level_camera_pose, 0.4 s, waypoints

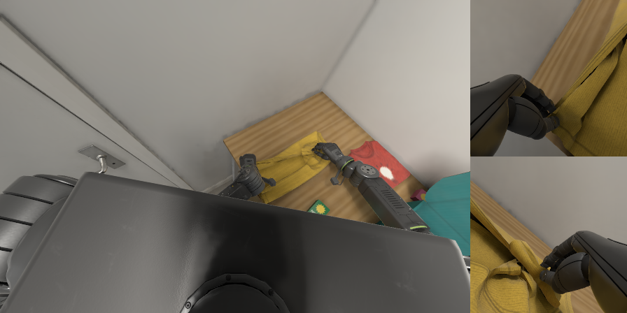R 361 635 307, -22 87 44, -38 -49 79, 0, tips 13 39 102, 18 50 107, 2 47 106, -11 41 102, -23 43 92. L 64 639 240, 0 99 10, -3 10 -99, 0, tips 14 -35 103, 18 -48 105, 4 -47 105, -10 -43 102, -23 -46 92. Base. Camera 1477, 0 91 41, 100 0 0
R590659327478587544462451579000t500500500i500500500m500500500r500500500l500500500 L516660310500599510497510401000t500500500i500500500m500500500r500500500l500500500 B500500500

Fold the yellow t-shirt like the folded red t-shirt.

R591658326482591537461459582018t500485503i500503498m501507499r500512499l500512500 L516660310500599510497510401021t499512502i500492500m499491501r500488500l500489500
